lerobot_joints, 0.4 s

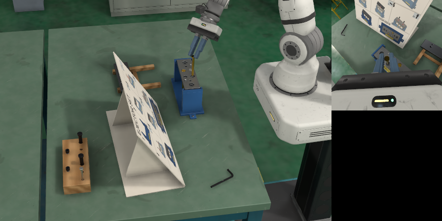R joints 54 19 138 62 51 29, 375 -172 1049, 50 48 -72, 69 -72 0, 13. Torso joints 601. Base. Camera 807 1393 2195, -16 -74 -66, -98 20 1
{"j1.pos": 53.9, "j2.pos": 19.5, "j3.pos": 137.9, "j4.pos": 62.0, "j5.pos": 51.3, "j6.pos": 29.5, "grip.pos": 12, "t1.pos": 601.3, "forward.pos": 0.0, "left.pos": 0.0, "turn_left.pos": 0.0}

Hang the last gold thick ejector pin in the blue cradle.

{"j1.pos": 54.0, "j2.pos": 22.7, "j3.pos": 138.2, "j4.pos": 64.5, "j5.pos": 49.7, "j6.pos": 25.4, "grip.pos": 0, "t1.pos": 601.3, "forward.pos": 0.0, "left.pos": 0.0, "turn_left.pos": 0.0}
